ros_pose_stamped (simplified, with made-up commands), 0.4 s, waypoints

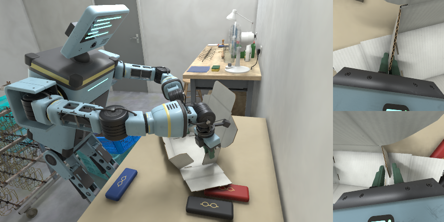R 692 -101 895, 10 21 -97, 66 -74 -9, 22. L 550 140 837, 26 -4 -97, 1 -100 4, 5. Base. Camera 756 -799 1452, -29 85 -45, 96 28 -8
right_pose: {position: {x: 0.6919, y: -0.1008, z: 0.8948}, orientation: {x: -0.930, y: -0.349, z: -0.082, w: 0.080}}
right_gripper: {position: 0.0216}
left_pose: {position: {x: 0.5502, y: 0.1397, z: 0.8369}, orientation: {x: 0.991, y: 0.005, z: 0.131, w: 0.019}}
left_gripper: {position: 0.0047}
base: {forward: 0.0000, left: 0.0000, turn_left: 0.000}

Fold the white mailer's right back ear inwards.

right_pose: {position: {x: 0.6929, y: -0.1001, z: 0.8898}, orientation: {x: -0.930, y: -0.350, z: -0.080, w: 0.076}}
right_gripper: {position: 0.0000}
left_pose: {position: {x: 0.5476, y: 0.1428, z: 0.8288}, orientation: {x: 0.992, y: -0.003, z: 0.122, w: -0.001}}
left_gripper: {position: 0.0000}
